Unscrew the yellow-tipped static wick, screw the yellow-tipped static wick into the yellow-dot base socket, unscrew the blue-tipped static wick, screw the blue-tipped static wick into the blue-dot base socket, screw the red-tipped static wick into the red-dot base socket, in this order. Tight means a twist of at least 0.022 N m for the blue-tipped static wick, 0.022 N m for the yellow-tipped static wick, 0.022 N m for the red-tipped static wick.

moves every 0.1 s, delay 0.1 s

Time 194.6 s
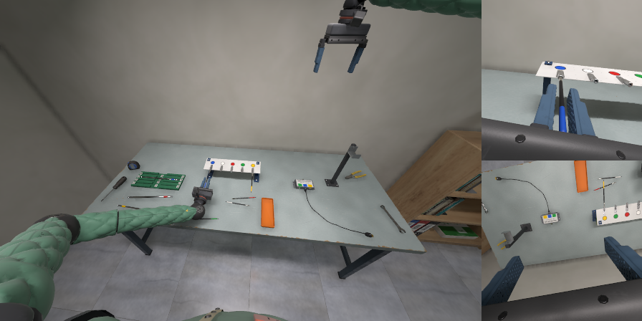C542 R582538410500600500400500505110e656501307 L448690420510492599599490489016e351631304

L498500498494500439500
L499499499494500438500e508517489
L499500499494500440500
L500499499494500440500e507516489
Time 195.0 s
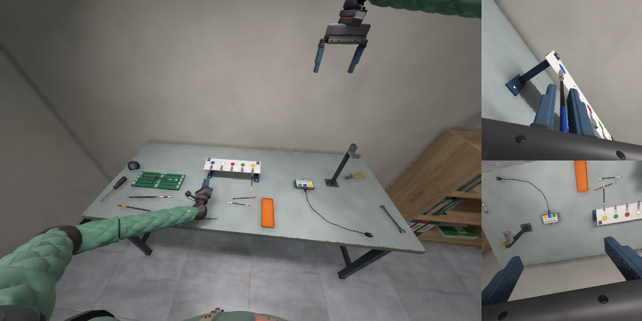C542 R582538410500600500400500505110e656501307 L447690420504495600556417494016e352638298

L500500498494500440500
L500499499494500440500e506515487
L500500499494499439500
L500500499494499439500e506515485
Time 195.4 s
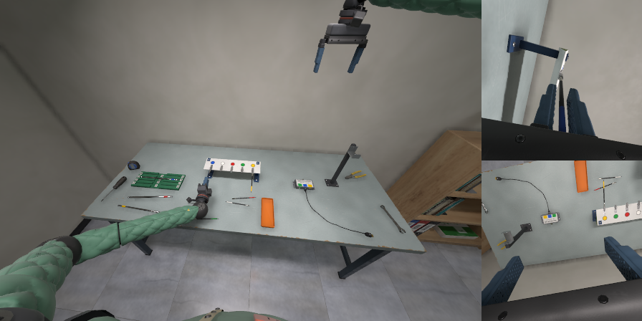C542 R582538410500600500400500505110e655501307 L447691420503502600473404503016e353643290

L500500498494500440500
L500499499494500440500e506515483
L501500499494500440500
L502499499494500440500e511519481
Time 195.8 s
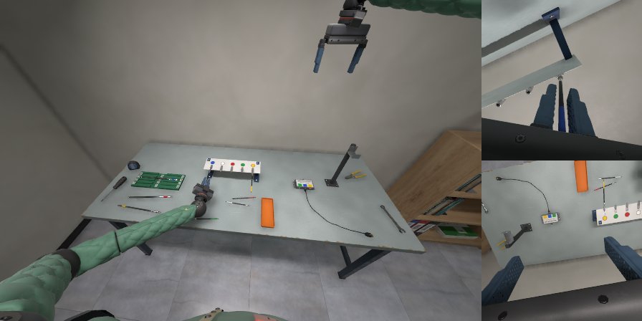C542 R582538410500600500400500505110e655501307 L447691420506508600414449509016e354648284

L501499498494500440500
L500498499495500440500e517523477
L501499498495500441484
L500498499496500459500
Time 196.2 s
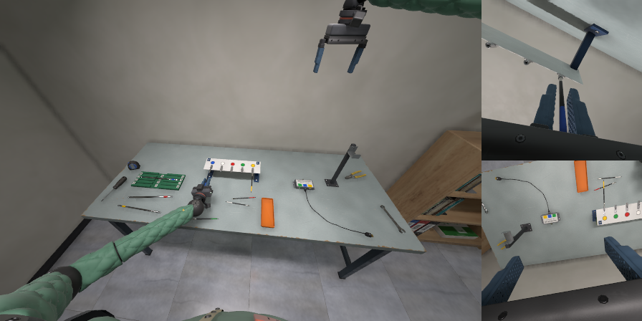C542 R582538410500600500400500505110e655501307 L448691420514508599406533510016e358656274

L500499498498500481500
hold
L500499498500500502500
L500499498502500520500e493490517
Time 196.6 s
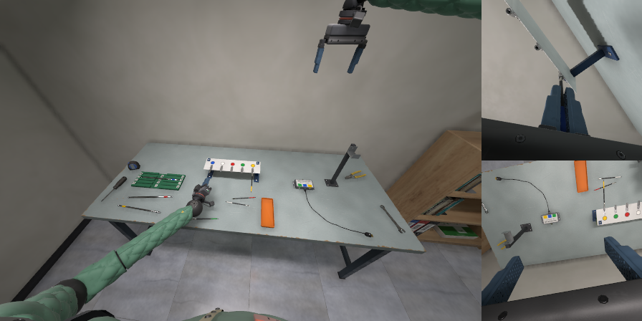C542 R582538410500600500400500505110e655501308 L448691420517506598424565509005e362662268

L499499498504500543500
L499499499506500558500e484475535
L499500499507500561500
L498499499506500562500e492478533
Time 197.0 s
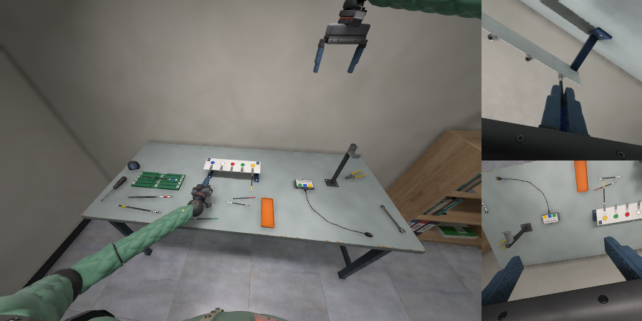C542 R582538410500600500400500505110e655501307 L448691420512508599403521510005e357655275

L498499499506500560500
L498499498506500561500e498483528
L499498498506500560500
L498498498506500561500e501485525
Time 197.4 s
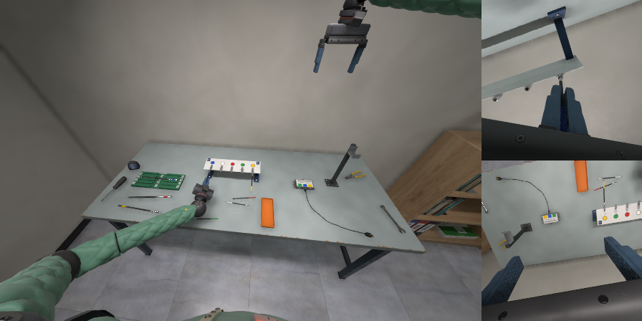C542 R582538410500600500400500505110e655501307 L447691420504506600429430507005e353645288

L499498498506500560500
L499498498506500562500e502486524
L499498498506500561500
L499497498506500561500
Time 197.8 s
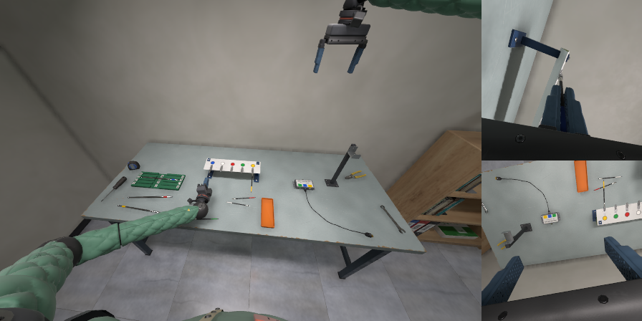C542 R582538410500600500400500505110e656501307 L447690420502499600507400499005e352639295

L500497498506500561500e502487520
L500498498506500561500
L500498498506500561500e501484520
L500498498506500560500
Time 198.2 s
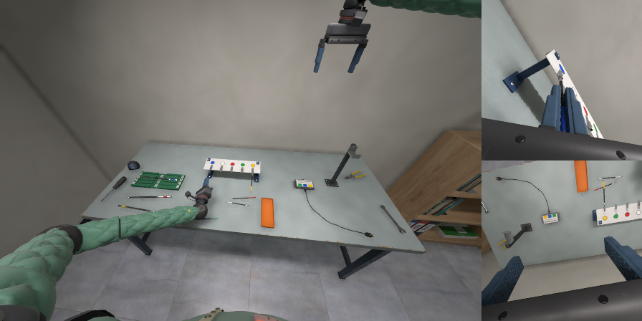C542 R582538410500600500400500505110e655501307 L447690420506492600581442491005e351633302

L501498498506500560500e501484518
L501498498506500560500
L501499498506500560500e500483518
L501499498506500560500
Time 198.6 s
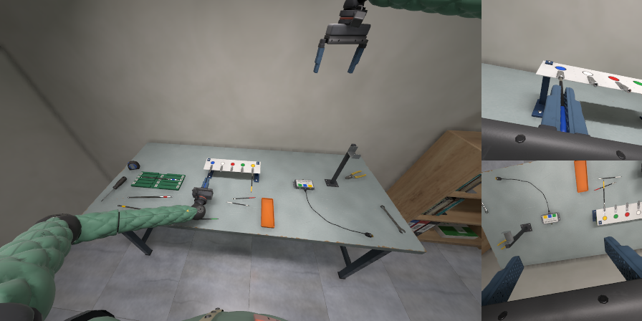C542 R582538409500600500400500505110e656501307 L448690420513491599597524489005e350626308

L501499498506500561500e501481518
L501500498506500560500
L501500498506500558500e503483518
L500500498506500558500
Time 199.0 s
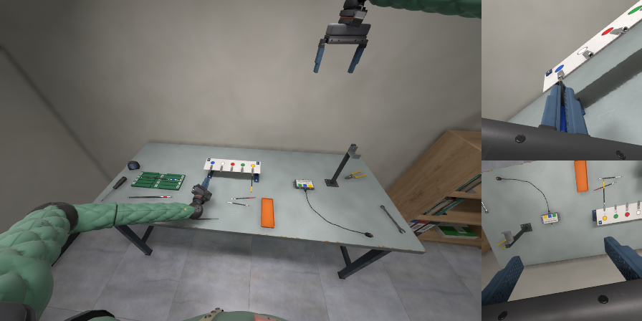C542 R582538410500600500400500505110e656501307 L448690420519496598544589495005e349618314

L500500498506500557511e505482519
L500500498505500544500
L500499498502500522500
hold
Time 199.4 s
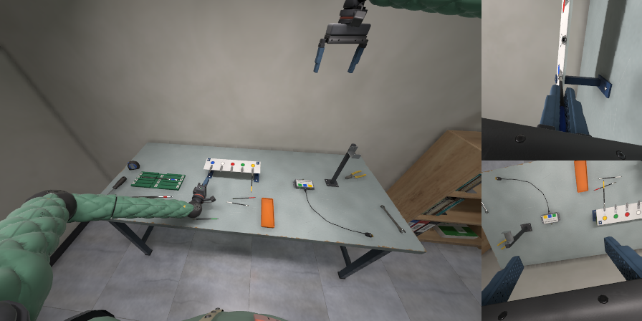C542 R582538410500600500400500505110e656501307 L448691419519502598478597503016e349612318

L500497500500500501500
hold
hold
L500499499500500496500
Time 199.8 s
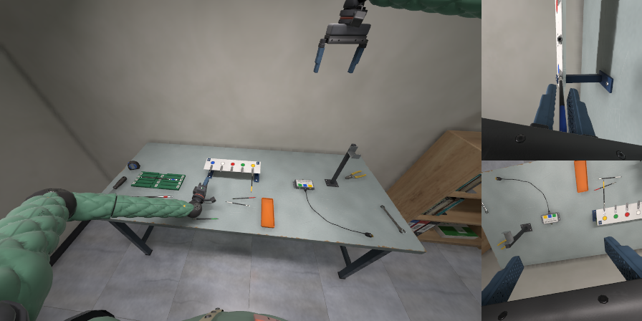C542 R582538410500600500400500505110e656501307 L448691420519502598476597503016e349611319

L500498499498500477500
L500498499496500456500e504518492
L499497499495500444500
L499497499494500441500e506522489
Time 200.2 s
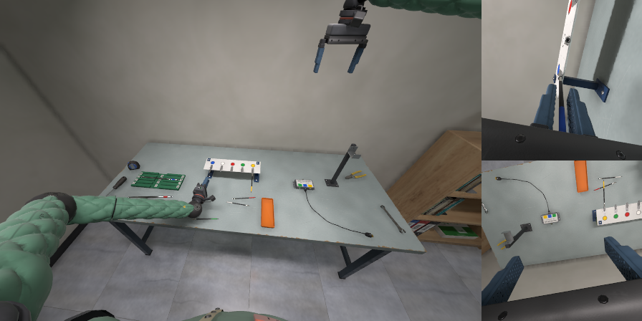C542 R582538410500600500400500505110e656501307 L448690420519498598516599498016e349617314

L499497498494500441500
L500497499494500441500e508521490
L499499498494500440500
L499498499494500440500e509521491
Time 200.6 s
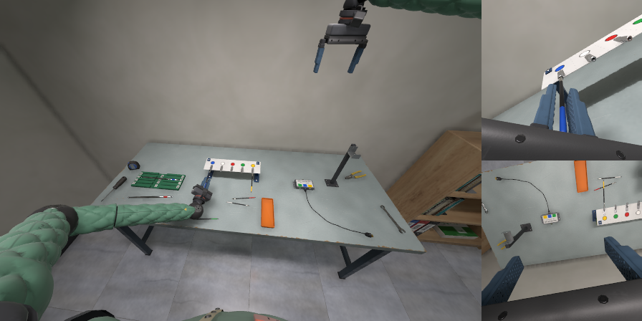C542 R582538410500600500400500505110e656501307 L448690420516493598579561491016e349623310

L498499499494500439500
L498498499494499439500e509520491
L498499498494499440500
L499499499494500440500e509518490
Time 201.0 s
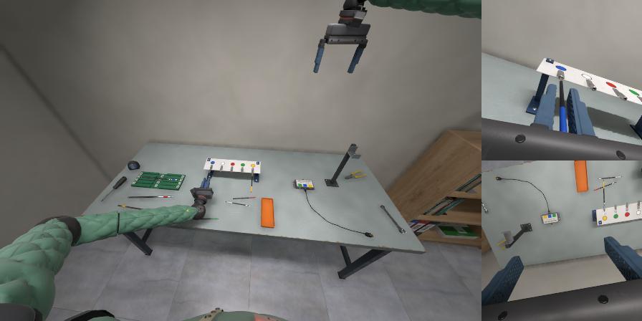C542 R582538410500600500400500505110e656501307 L447690420508492599594469490016e351632303

L499500499494500440500
L499499499494500439500e508517489
L500500498494500439500
L500499499494500439500e506516488
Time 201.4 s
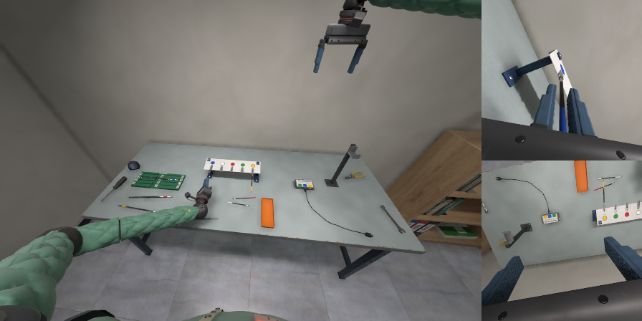C542 R582538410500600500400500505110e656501307 L447691420504496600547412495016e352637298

L500500499494500440500
L499500499494499440500e506515486
L500501498494500439500
L501499499494500439500e506515484
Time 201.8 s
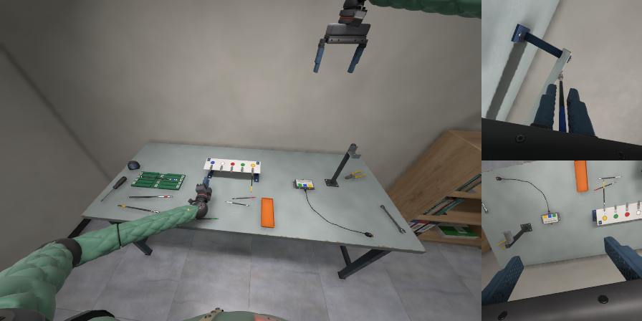C542 R582538410500600500400500505110e655501307 L447691420503504600453412505016e353645289

L501500499494500440500
L501499499494500439500e509517482
L501499498494500440500
L500498499494500440500e513520479
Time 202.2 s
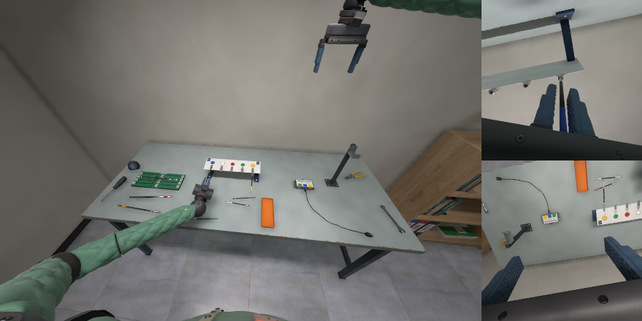C542 R582538410500600500400500505110e655501307 L447691420509508599403479511016e355651280

L501499498494500440500
L501498499494500441484e521526476
L500499498496500458500
L499498499499500482500
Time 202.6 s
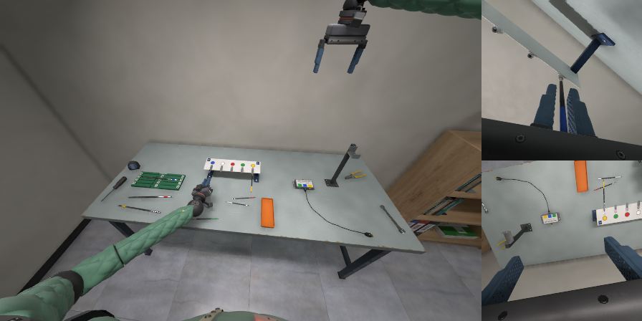C542 R582538410500600500400500505110e655501308 L448691420516508598420559508016e361660269

hold
L500499499500500502500
L500499499502500519500e495491516
L499499500505500542500
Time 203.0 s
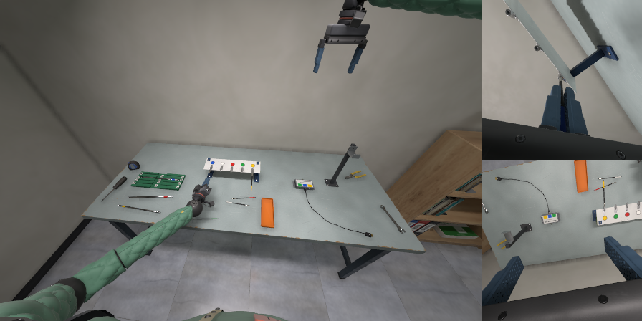C542 R582538410500600500400500505110e655501308 L448691420516507598422562508005e360659270

L498499500506500557500e486476534
L498499500506500562500
L498498500507500561500e493479532
L499498500507500560500
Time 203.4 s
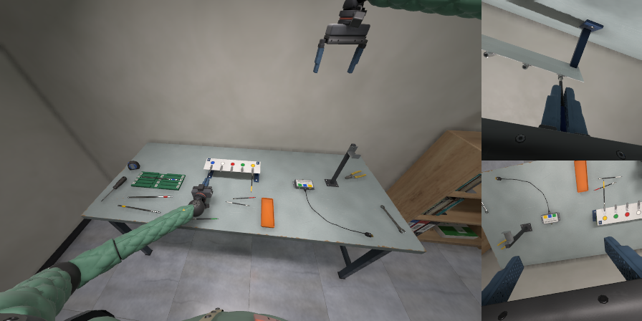C542 R582538410500600500400500505110e655501307 L447691420510509599401489511005e355650281

L498498500506500562500e498483529
L499498500506500562500
L499498499506500561500e502486525
L499498499506500561500
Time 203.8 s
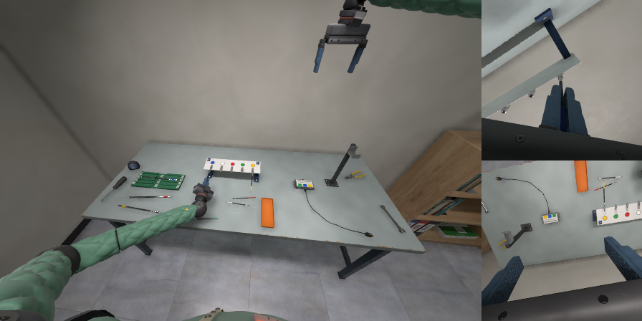C542 R582538410500600500400500505110e655501307 L447691420503504600446416506005e353643290

L499497499506500560500e502487523
L500497499506500561500
L500497499506500560500
L500498499506500561500e503486521
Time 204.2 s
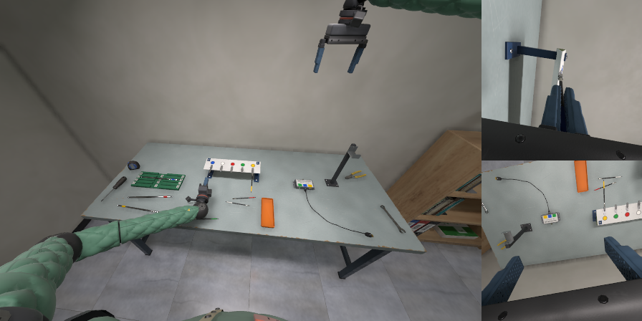C542 R582538410500600500400500505110e655501307 L447690420502498600518402498005e352639296

L501498499506500561500
L501498499506500560500
L501498499506500559500e502486519
L501499499506500561500
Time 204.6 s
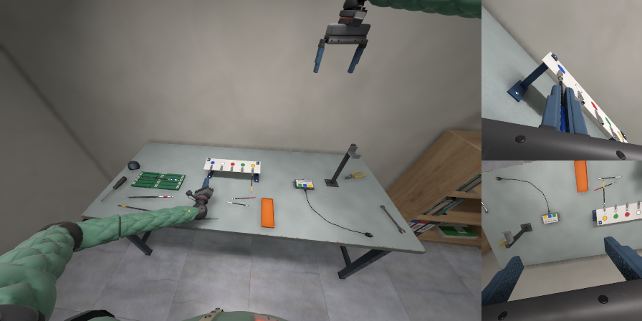C542 R582538410500600500400500505110e656501307 L447690420508492599591461490005e351631304

L501499499506500560500e501483519
L501499499506500560500
L501500499506500560500
L501500499506499560500e502483518
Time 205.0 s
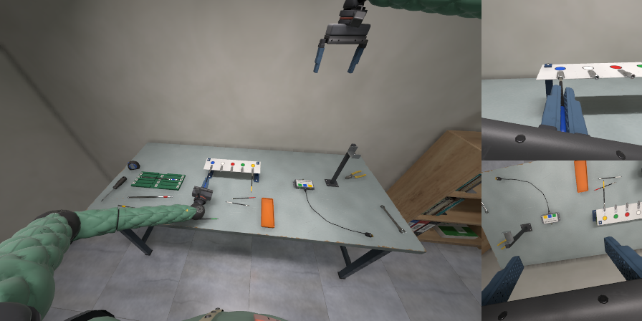C542 R582538410500600500400500505110e656501307 L448690420515492598589545490005e349624309

L500500499506499559500
L500500499506500559500
L500500499506500558500e504481519
L500500499506499557511
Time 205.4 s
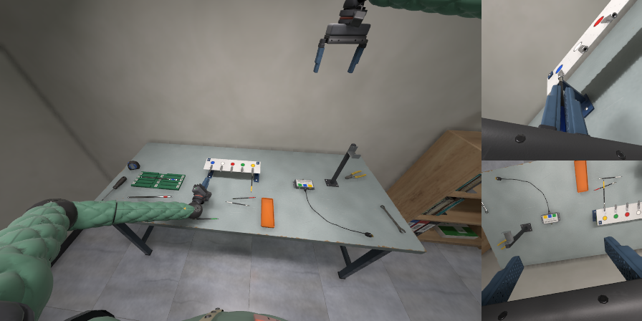C542 R582538410500600500400500505110e655501307 L448690420519498598525597497005e349615316

L500500499504500543500
L500499500502500520500
hold
L500498499
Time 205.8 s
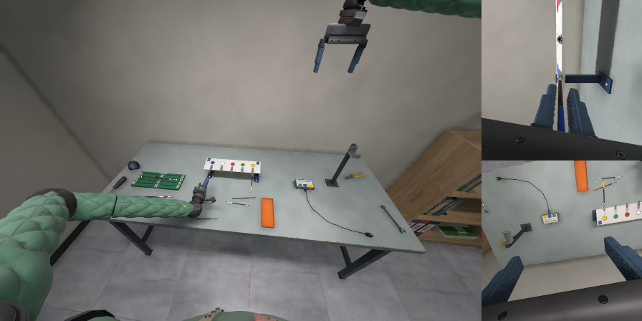C542 R582538410500600500400500505110e656501307 L448691420519502598476597503016e349611319

hold
hold
L501499499500500496500
L501498499498500477500
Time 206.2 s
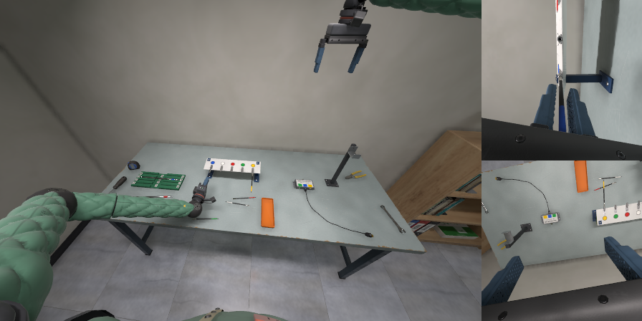C542 R582538410500600500400500505110e656501307 L448691420519502598477597503016e349612319

L500498499495500457500e503516492
L499497499494500445500
L499497499495500441500e505521489
L499498498495500441500
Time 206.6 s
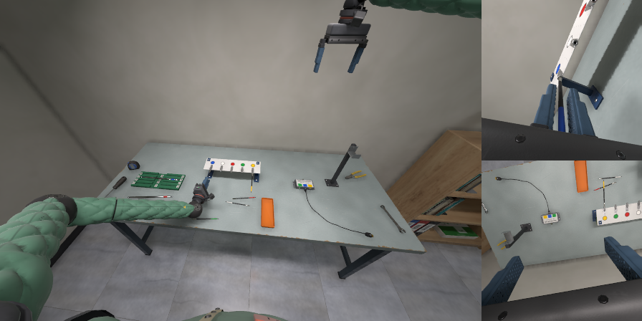C542 R582538410500600500400500505110e656501307 L448690420519497598536593496016e349618313

L499497498494500439500e508522490
L499498499494500440500
L499498499494500440500e509521491
L499499499494500440500
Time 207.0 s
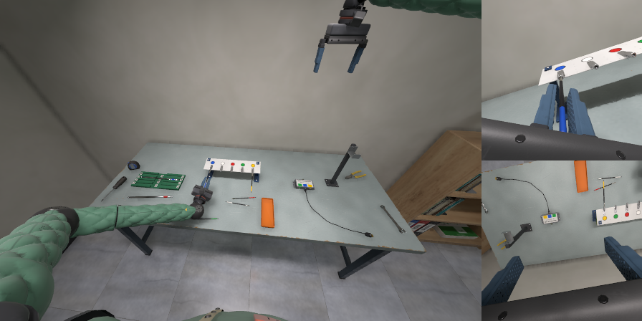C542 R582538410500600500400500505110e656501307 L448690420515492599590542490016e350625309

L498498499494500439500e509520490
L498499499494500439500
L498499499494499439500e508518489
L499500498494499439500
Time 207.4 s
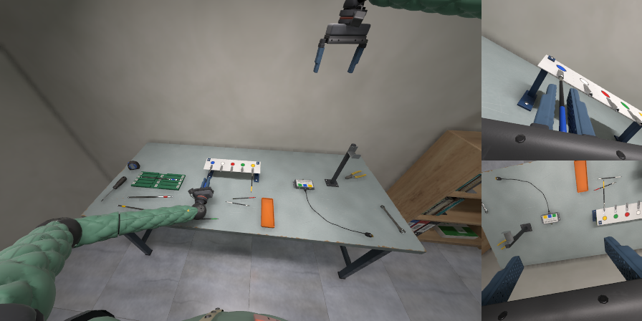C542 R582538410500600500400500505110e656501307 L447690420507493599585449490016e352634301

L499499499494500440500e507517489
L499500499494500439500
L499499499494500440500e506515488
L500501498494500439500
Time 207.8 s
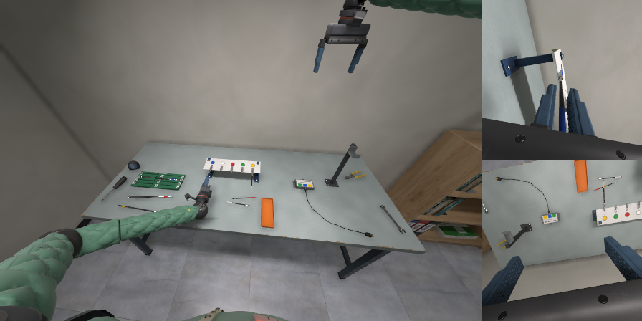C542 R582538410500600500400500505110e655501307 L447690420502499600516401498016e352640295

L500500499494500439500e506514486
L501500498494500440500
L500498499494500441500e506515485
L501500498494500440500
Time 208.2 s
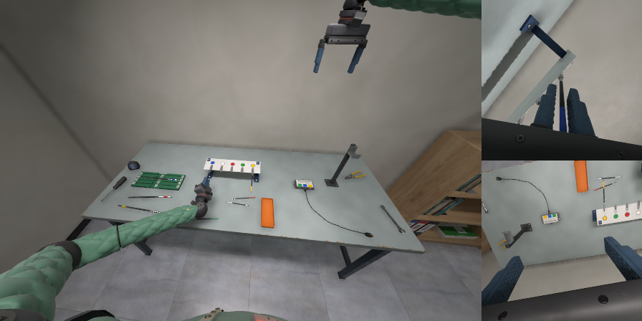C542 R582538410500600500400500505110e656501307 L447691420504505600435424507016e353646287

L501499499494500440500e508517483
L501499499494500440500
L500498499494500440500e513520479
L501499498494500440500
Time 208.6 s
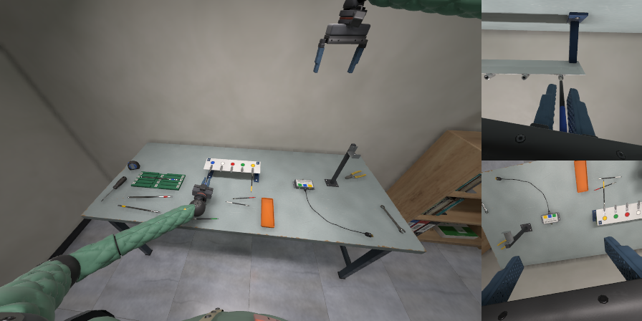C542 R582538410500600500400500505110e655501307 L448691420511509599401500511016e356653277

L501498499494500440484e521526476
L500499498496500460500
L500498499499500482500
L499498499500500496500
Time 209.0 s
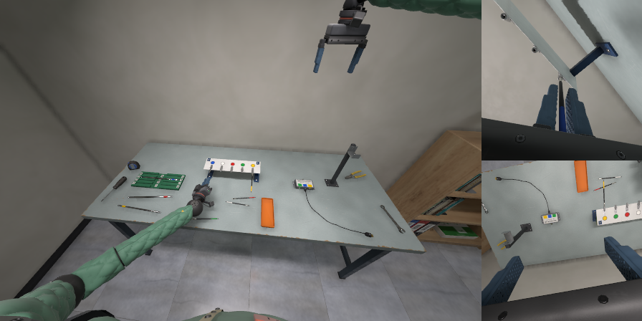C542 R582538410500600500400500505110e655501308 L448691420516507598424564508005e361660269

L499498499500500501500
L499499499503500520500
L499499500505500543500e490482527
L498498500506500557500e486475535
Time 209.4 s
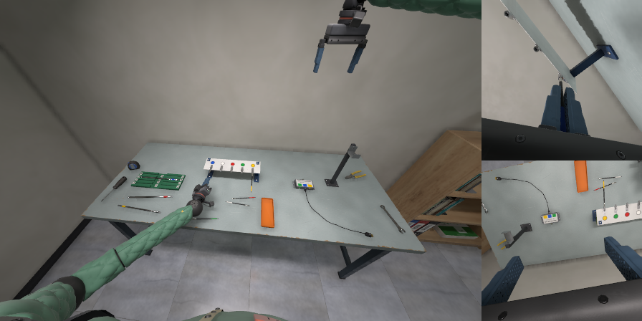C542 R582538410500600500400500505110e655501308 L448691420515507599414550509005e358657273

L498498500507500561500
L499498500507500561500e494481531
L499498499506500561500
L499498499506501560500e499484528
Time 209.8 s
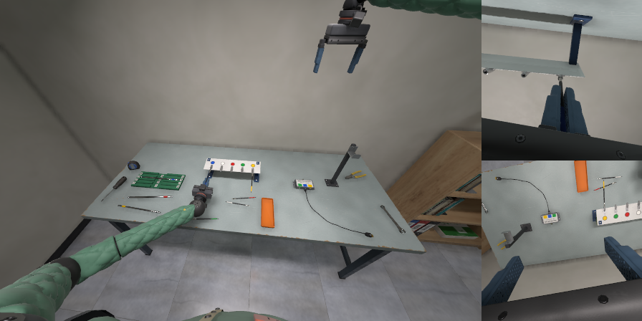C542 R582538410500600500400500505110e655501307 L447691420508508599406466510005e354648284

L499497499507500560500
L499497499506500561500e502485526
L499497499506501561500
L500497499506501560500e503487523
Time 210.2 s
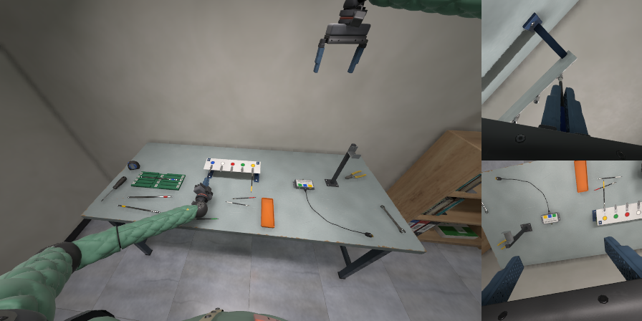C542 R582538410500600500400500505110e656501307 L447691420503504600456411505005e353643290

L500497499506500560500
L500498499506501560500e502487522
L501498499506500560500
L501498499506500561500e502485521
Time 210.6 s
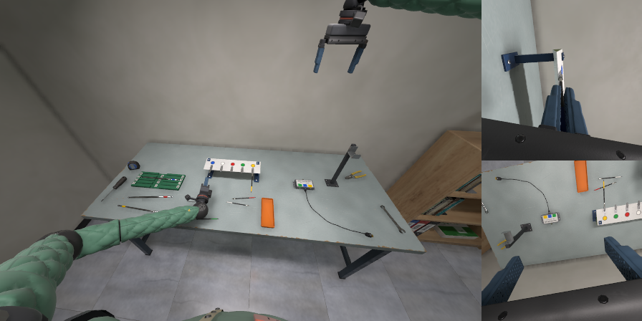C542 R582538410500600500400500505110e656501307 L447690420503495600549413494005e352636300

L501498499506500560500
L501499499506500560500e501484519
L501499499506500561500
L501499499505500561500
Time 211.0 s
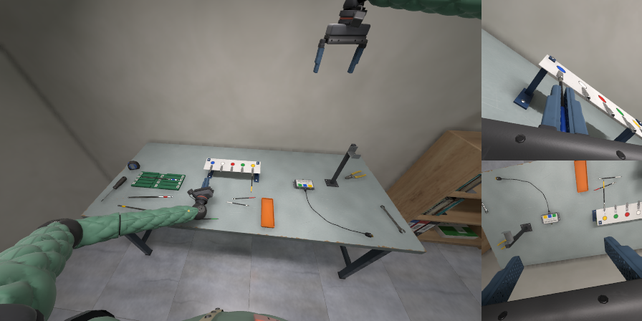C542 R582538410500600500400500505110e656501307 L447690420508491599595470489005e351631304

L501500499506500560500e501483518
L501500499506500561500
L501499499506500561500e502481519
L501499499506500560500
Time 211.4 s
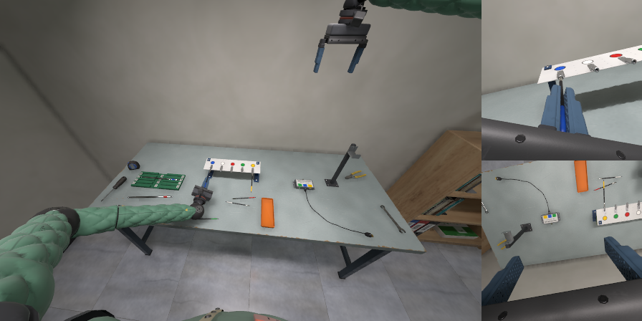C542 R582538410500600500400500505110e656501307 L448690420516492598584553491006e350623310

L501499499506500558500e503482518
L501500499506500557500
L501500499506500559510e506481520
L501500499504500544500
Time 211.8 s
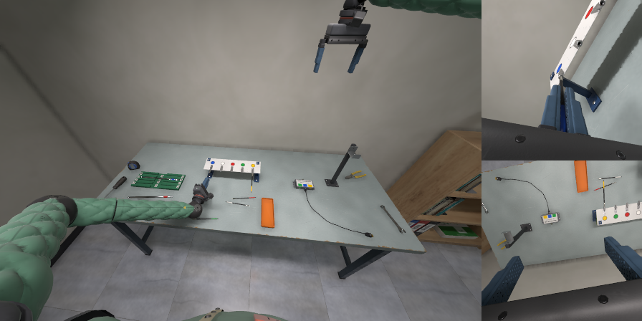C542 R582538410500600500400500505110e656501307 L448690420519499598505600500006e349613318

L501499499502500521500
hold
hold
hold
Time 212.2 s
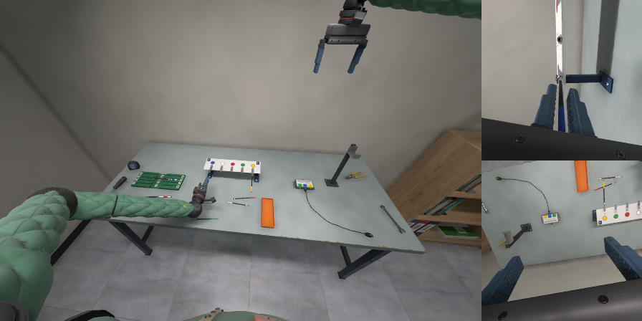C542 R582538410500600500400500505110e656501307 L448691420519502598476597503016e349611319

hold
L500499497500500500510
L499499485
L497499470
L496499453e488502486
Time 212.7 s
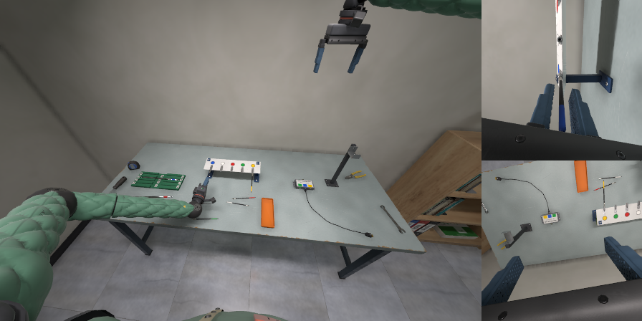C542 R582538410500600500400500505110e656501307 L448691416519502598476597503026e347611316

L497498444500500499500e487502484
L502498450497500493500e491504486
L506499461494499484500
L509501476488498471500
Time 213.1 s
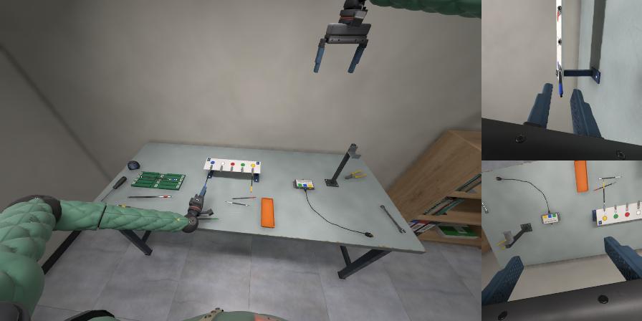C542 R582538410500600500400500505110e656501307 L448691396519504598482598499026e342612310

L509502485483496458500
L508502492481494452500e497508490
L508502493481492451500e499509491
L509501494481490451500e499509491
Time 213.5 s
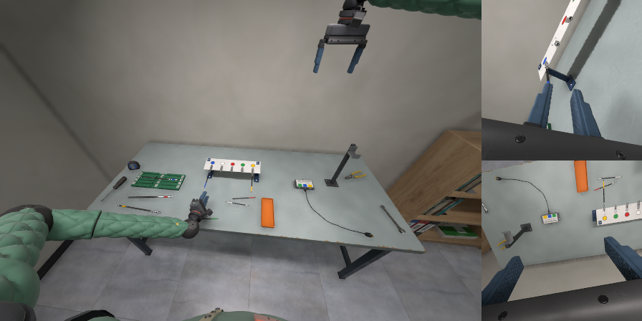C542 R582538410500600500400500505110e655501307 L451692391518516597540589477026e339615304

L509501494481489451500e500511490
L509501496481487452500e502512491
L508502497481485454500e503513492
L510501498480482453500e506515493
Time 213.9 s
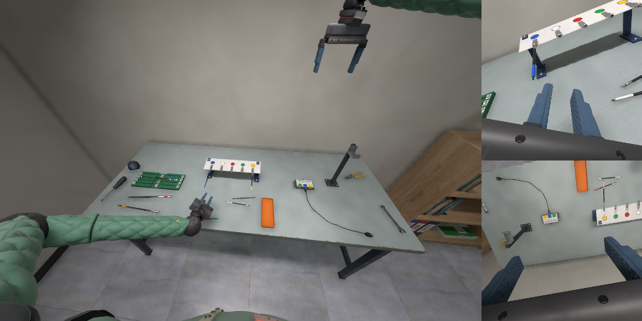C542 R582538410500600500400500505110e656501307 L455693389518531593590533471026e338619299

L511502498481481455500e506516493
L511501498480478455500
L511502498480477457500
L512501499480475458500
